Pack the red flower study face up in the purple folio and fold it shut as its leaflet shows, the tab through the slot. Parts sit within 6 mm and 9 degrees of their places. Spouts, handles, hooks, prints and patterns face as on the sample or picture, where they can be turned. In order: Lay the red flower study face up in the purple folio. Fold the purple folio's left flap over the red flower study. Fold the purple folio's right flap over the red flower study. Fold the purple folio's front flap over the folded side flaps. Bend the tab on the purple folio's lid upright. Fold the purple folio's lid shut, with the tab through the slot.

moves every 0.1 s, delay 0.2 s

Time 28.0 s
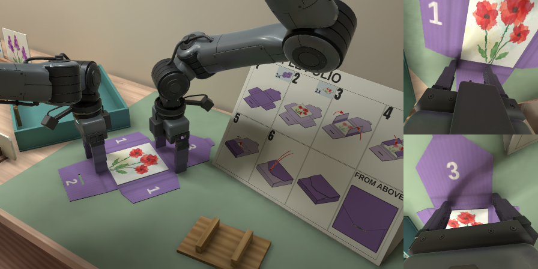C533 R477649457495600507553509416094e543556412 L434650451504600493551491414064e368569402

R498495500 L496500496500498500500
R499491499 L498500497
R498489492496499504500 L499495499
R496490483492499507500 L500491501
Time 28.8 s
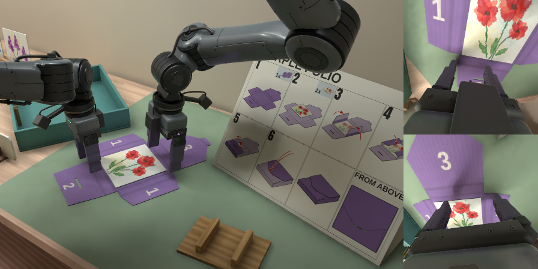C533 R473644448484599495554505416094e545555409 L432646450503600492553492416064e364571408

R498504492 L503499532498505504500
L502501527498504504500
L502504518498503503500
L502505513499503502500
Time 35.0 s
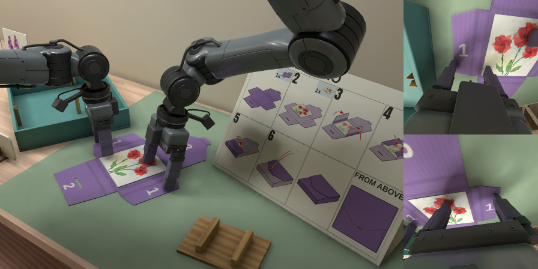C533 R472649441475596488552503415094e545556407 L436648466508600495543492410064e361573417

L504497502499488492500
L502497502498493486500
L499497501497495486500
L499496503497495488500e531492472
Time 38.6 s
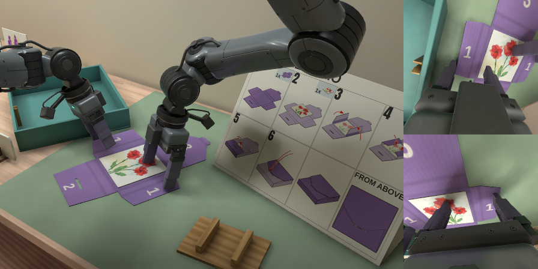C533 R472649441475596488553503415094e545555407 L436645468533594496557477422064e372568399

Le497501503
Le492503507
Le493503508
L502496496496501497500
L502490494493501495500
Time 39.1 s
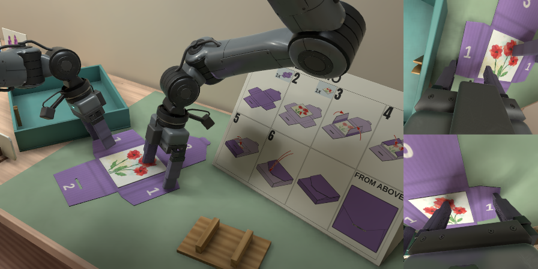C533 R472649441475596488553503415094e545555407 L436645468533594496557477422064e370569401

L503488492495501496500e528496492
L504490490498502499500e508498496
L505493488499503500500e500499497
L506495487499503499500e498499498
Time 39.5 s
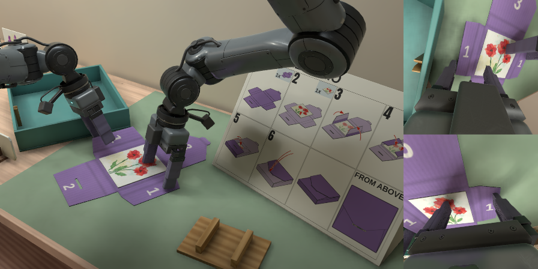C533 R472649441475596488553503415094e545555407 L437641466537593490555470422064e378568399

L505502488499503499500
L504509489499503500500
L503513492500502500500
L503513495
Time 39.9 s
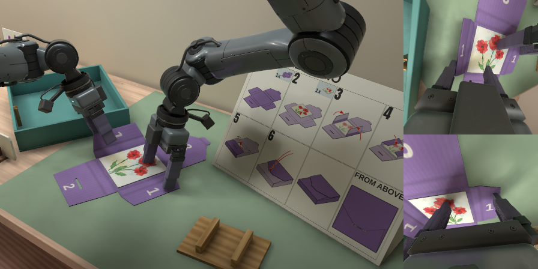C533 R472649441475596488553503415094e545555407 L439640462536592488552469420064e376568399

L502514496
L500510499
hold
L502505496
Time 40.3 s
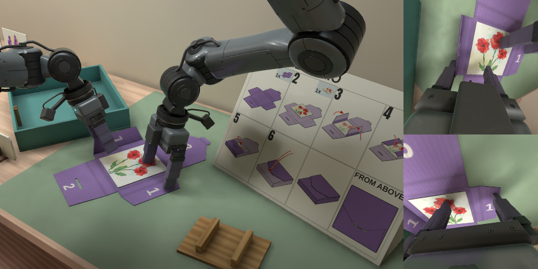C533 R472649441475596488553503415094e545555407 L440644461535593489551471419064e370569401

L504499493
L506494490
L507492490503500501500
L509493488508500504500
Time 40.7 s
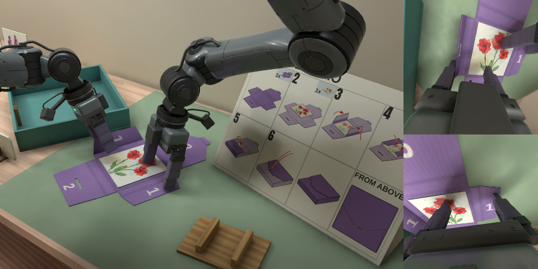C533 R472649441475596488553503415094e545556407 L440644460535593488551471419064e371569400

L509498487511500506500
L509504487512500507500e457503548
L507508488512500507500e475504553
L506510489512500507500e492505556
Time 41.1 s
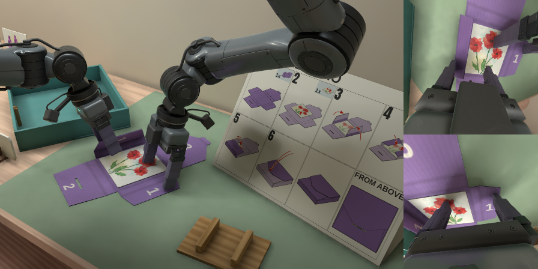C533 R472649441475596488553503415094e545555407 L444642456527596501552486416064e351570415

L502510494513500508500e507505557
L498508500514500508500e519504559
L494505506513500507500e522501550
L494503506507500504500
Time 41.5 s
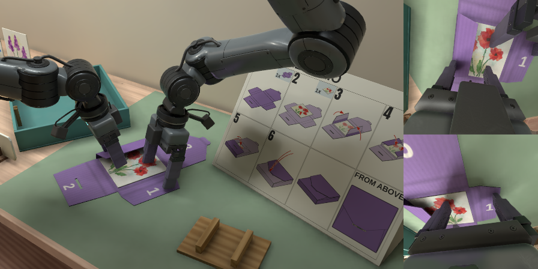C533 R472649441475596488553503415094e545555407 L446645452517597517553505415064e350571434

hold
hold
hold
hold
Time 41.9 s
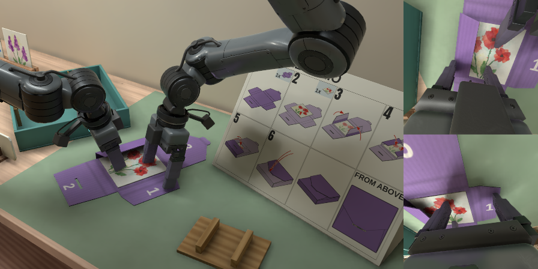C533 R472649441475596488552503415094e545555407 L445646453511595529552519417064e356572448

L497502502
L496502503500500501500
L497504502502500502500
R499506500 L498507500504500502500
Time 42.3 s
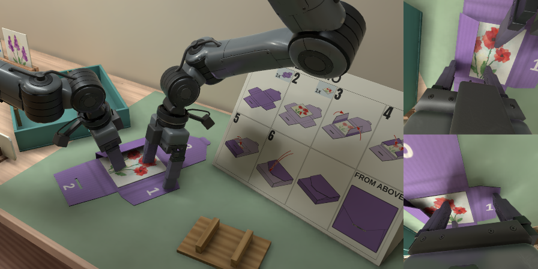C533 R472649441475596488552503415094e545555407 L445646454511595529551519416064e356571449

R499501500 L499508500
R500497499501502499500 L498509500500500501500
R503495496505503495500
R506495493509504490500
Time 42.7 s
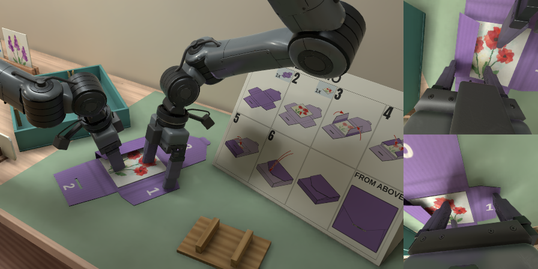C533 R472649441475596488552503415094e545555407 L444647454509594532551524417064e360572452

R507498490510505487500
R507503491509506485500
R505507494508506486500
R503508498507504488500
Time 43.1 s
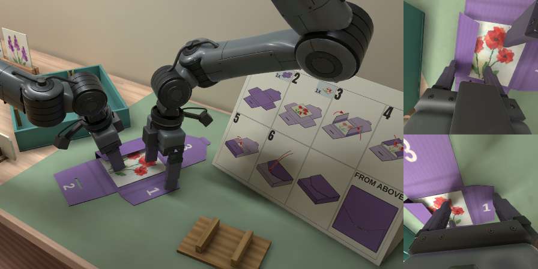C533 R474647439491600502547506412094e546555401 L444647454509594532551523417064e359571451

R502505499504502492500
R501502499501501497500
hold
hold
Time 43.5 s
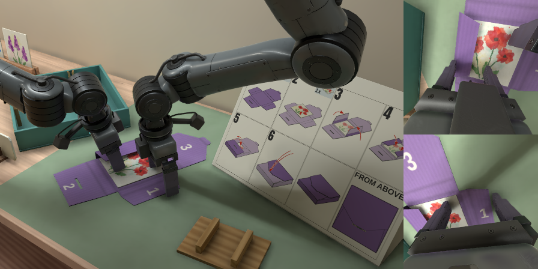C533 R475649438506599509543506410094e544557401 L444647454509594532551523417064e359571451

R498501504e499501507
R496500508
R496498509500500503500
R497496506498500507500
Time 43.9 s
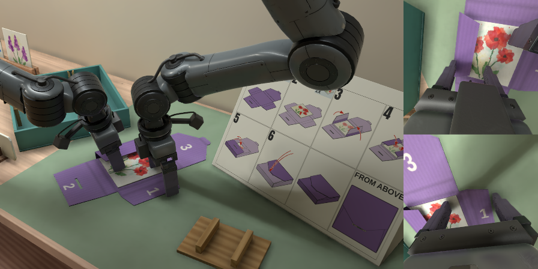C533 R475650438507599509543505410094e542558402 L444647454508594532551523417063e359572452

R497495505497499511500
R496494505496498513500
R494494504497492509500
R492496503499487505500
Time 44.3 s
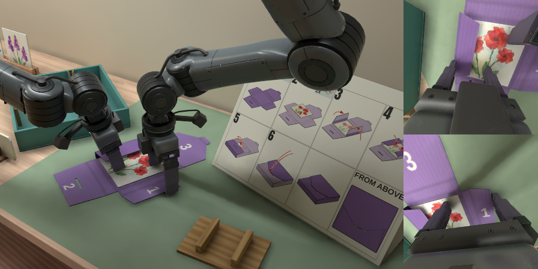C533 R475648439496600503544505410094e545556401 L444647454508594532552524418063e359572452

R493496501501489509500
R496495500503493515500
R498493499504494518500
R498492500504494517500
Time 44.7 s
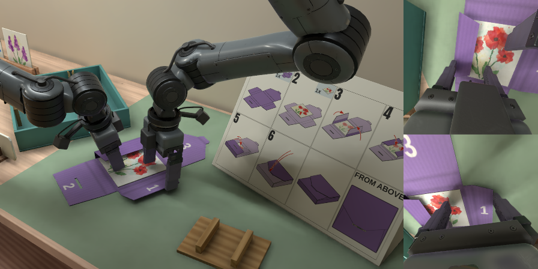C533 R473647439486599500556507417094e547555402 L444647454508594532552524418063e359572452

R498494500502496511500
hold
hold
hold
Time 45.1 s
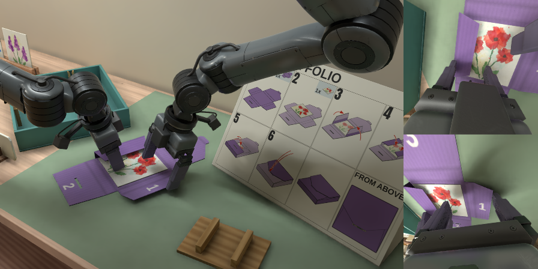C533 R473645438465594502558523422094e554548396 L444647454508594532552524418063e359572452

R498493503504501503500
R497487506506501505500
R495486509505501504500
R494487512502502502500
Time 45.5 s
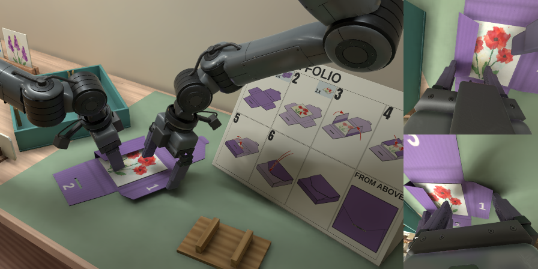C533 R473643438464593504558526422094e555547395 L444647454508594532552524418063e359572452

R493491514501503502500
R492495512501503501500
R494503510501503501500
R495509509500503501500
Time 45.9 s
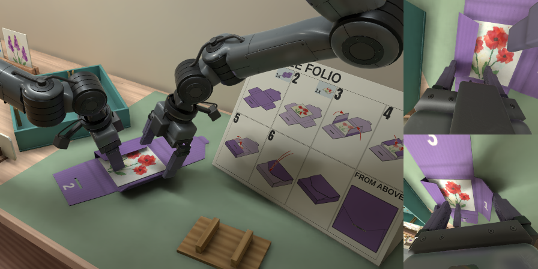C533 R471638443461592509554530421094e555547396 L444647454508594532552524418063e359572452

R497512506
R497513504
R498512503
R500509500
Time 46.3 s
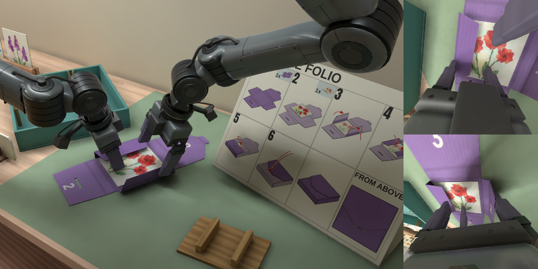C533 R469642446461592509551529419094e553549397 L444647454508594532551524418063e359572452

R500503498
R500498497501500500500
R499493501
R497489504
